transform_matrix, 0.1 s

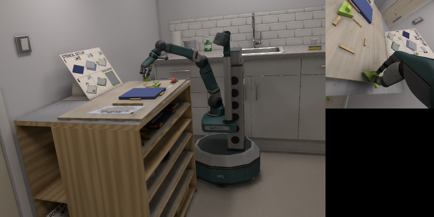R 473 375 893, 27 -7 -96, 50 86 8, 2, tips 15 33 125, 16 57 126, 6 43 75. Base. Camera -269 2196 1227, 32 -91 -28, -95 -30 -9
matrix: -0.824 0.499 0.268 0.473 0.501 0.863 -0.068 0.375 -0.266 0.078 -0.961 0.893; gripper: 0.002; thumb: 0.015 0.033 0.125; index: 0.016 0.057 0.126; middle: 0.006 0.043 0.075
base: 0.000 0.000 0.000

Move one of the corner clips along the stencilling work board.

matrix: -0.823 0.500 0.269 0.473 0.501 0.863 -0.069 0.375 -0.266 0.078 -0.961 0.893; gripper: 0.000; thumb: 0.016 0.041 0.122; index: 0.017 0.049 0.122; middle: 0.006 0.043 0.072
